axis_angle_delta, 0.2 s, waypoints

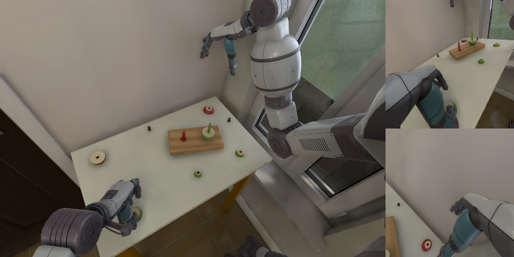R 592 -360 278, 0 0 -100, 100 0 0, 119, tips 21 -14 152, 30 130 154, 6 130 155. L 461 149 38, -23 -17 -96, -72 70 5, 30, tips 24 -24 134, 24 -93 135, 8 -54 93. Camera 229 197 723, 38 -47 -79, -72 -69 6

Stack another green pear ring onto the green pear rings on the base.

right position: 0.0 0.0 0.0; rotation: -0.82 0.38 -0.43 0.1
left position: -0.1 1.4 -1.2; rotation: 0.25 -0.12 0.96 2.0; gripper: 2.9; thumb: 0.0 0.0 0.0; index: 0.0 0.0 0.0; middle: 0.0 0.0 0.0
